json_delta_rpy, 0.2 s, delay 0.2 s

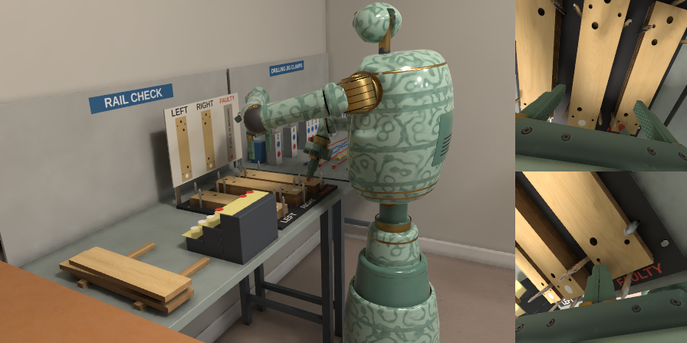R 344 -29 78, 19 39 -90, -40 -80 -44, 0. L 500 86 183, 1 0 -100, 1 -100 1, 110. Base. Camera -456 1500 623, 54 -79 -29, -83 -55 -6

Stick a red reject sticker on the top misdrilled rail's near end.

{"right": {"position": {"x": 0.1, "y": 0.3, "z": -0.4}, "grip": 0.11}}
